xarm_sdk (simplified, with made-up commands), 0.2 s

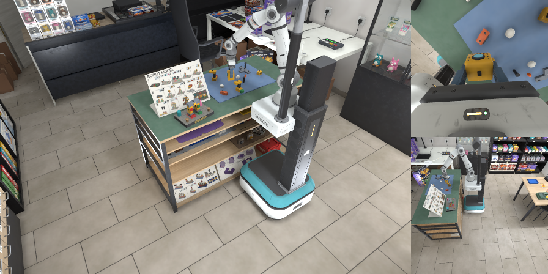R 453 161 187, 1 -2 -100, 90 -44 1, 55. Base. Camera -994 1189 1120, 66 -36 -65, -51 -86 -4
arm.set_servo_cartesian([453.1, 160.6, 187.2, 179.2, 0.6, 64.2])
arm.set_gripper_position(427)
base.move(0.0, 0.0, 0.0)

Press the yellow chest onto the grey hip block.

arm.set_servo_cartesian([442.8, 209.9, 193.9, 179.7, 0.6, 81.2])
arm.set_gripper_position(353)
base.move(0.2, 0.0, 0.0)
